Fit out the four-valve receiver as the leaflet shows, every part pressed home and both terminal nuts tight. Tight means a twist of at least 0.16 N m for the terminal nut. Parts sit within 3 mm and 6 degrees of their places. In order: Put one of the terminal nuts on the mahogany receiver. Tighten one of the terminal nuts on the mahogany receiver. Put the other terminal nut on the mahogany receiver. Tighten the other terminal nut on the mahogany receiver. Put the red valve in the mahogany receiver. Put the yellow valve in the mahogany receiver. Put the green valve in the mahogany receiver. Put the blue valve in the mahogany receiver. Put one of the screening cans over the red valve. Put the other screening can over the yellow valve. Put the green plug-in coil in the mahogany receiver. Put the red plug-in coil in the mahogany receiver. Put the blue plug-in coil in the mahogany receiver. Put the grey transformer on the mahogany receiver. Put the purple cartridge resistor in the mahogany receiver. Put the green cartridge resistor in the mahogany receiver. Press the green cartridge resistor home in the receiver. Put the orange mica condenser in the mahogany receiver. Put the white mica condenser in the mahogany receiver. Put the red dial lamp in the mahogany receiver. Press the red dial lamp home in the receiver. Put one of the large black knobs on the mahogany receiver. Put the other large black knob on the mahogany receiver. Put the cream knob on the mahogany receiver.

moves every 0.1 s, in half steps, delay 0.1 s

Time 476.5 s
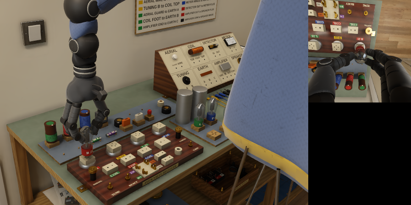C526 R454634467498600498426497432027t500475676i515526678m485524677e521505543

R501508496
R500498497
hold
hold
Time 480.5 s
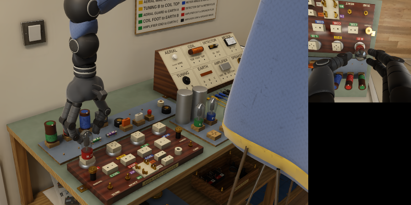C526 R454632467498600498426497432041t500468676i515532678m485532678e522505544

R568442537e557458550
R600482552t500499500e578484568
R615506560e587500570
R615508562501500498500
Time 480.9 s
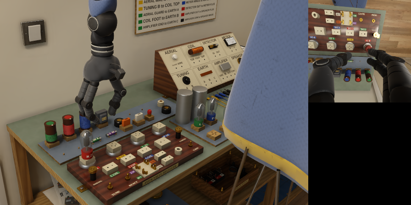C526 R468620474497600498426497432044t500466676i515533678m485533678e534496554

R614510560
R611508557e599506560
R613508558501500496500e606500560
R614506560e611500554
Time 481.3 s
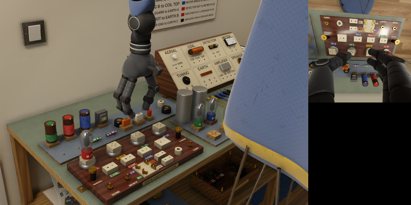C526 R493622488497600498426497432045t500465676i515533678m485533678e555497568

R613506558e618504549
R613508558e622502545
R612506560
R613506558503500497500
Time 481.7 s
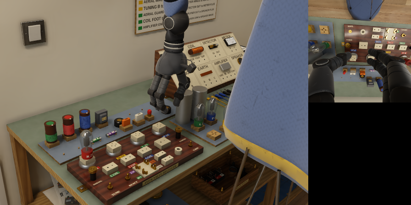C526 R518624501498600498426498432045t500465676i515533678m485533678e581496579

R616510558
R611504557e651506520
R609506557e657500512
R606506555
